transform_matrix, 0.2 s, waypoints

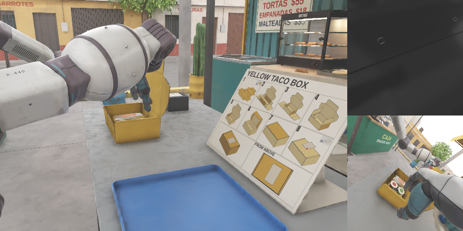R 668 -195 172, 15 24 -96, -12 97 22, 69, tips 21 13 153, 30 103 155, 6 103 154. L 750 229 206, -11 -44 -89, 38 81 -45, 70, tips 21 -13 153, 29 -103 155, 6 -103 154. Base. Camera 465 -1042 374, 33 90 -28, 94 -35 0
right matrix: -0.981 -0.123 0.153 0.668 -0.084 0.968 0.239 -0.195 -0.178 0.221 -0.959 0.172; gripper: 0.069; thumb: 0.021 0.013 0.153; index: 0.030 0.103 0.155; middle: 0.006 0.103 0.154
left matrix: -0.919 0.379 -0.109 0.750 0.386 0.809 -0.444 0.229 -0.080 -0.450 -0.890 0.206; gripper: 0.070; thumb: 0.021 -0.013 0.153; index: 0.029 -0.103 0.155; middle: 0.006 -0.103 0.154
base: 0.000 0.000 0.000

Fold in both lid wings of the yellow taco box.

right matrix: -0.960 -0.276 0.036 0.713 -0.247 0.904 0.348 -0.211 -0.128 0.325 -0.937 0.188; gripper: 0.080; thumb: 0.021 0.009 0.153; index: 0.030 0.107 0.155; middle: 0.006 0.107 0.154
left matrix: -0.915 0.387 -0.110 0.753 0.395 0.809 -0.435 0.229 -0.080 -0.442 -0.894 0.205; gripper: 0.088; thumb: 0.021 -0.003 0.153; index: 0.030 -0.113 0.155; middle: 0.006 -0.113 0.154
